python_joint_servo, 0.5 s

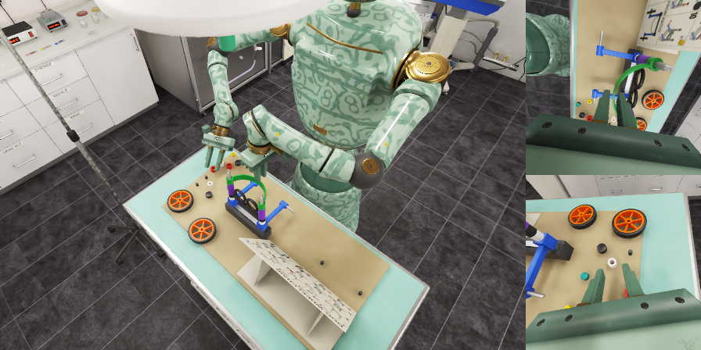R joints 40 61 -71 116 22 -46 -108, 481 -243 74, 67 25 -70, 34 -94 0, 32. L joints 78 10 -73 93 114 -130 31, 468 2 216, 4 1 -100, 100 -4 4, 14. Torso joints 300. Base. Camera 878 423 958, -44 -44 -78, -69 73 -2
right.servo_j([0.692, 1.073, -1.232, 2.019, 0.388, -0.808, -1.885])
right.gripper.move(0.032)
left.servo_j([1.358, 0.179, -1.268, 1.618, 1.995, -2.272, 0.542])
left.gripper.move(0.014)
torso.move(0.300)
base.move(0.000, 0.000, 0.000)

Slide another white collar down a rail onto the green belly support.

right.servo_j([0.753, 0.922, -1.253, 1.831, 0.410, -0.776, -1.952])
left.servo_j([1.319, 0.301, -1.278, 1.847, 1.977, -2.384, 0.368])
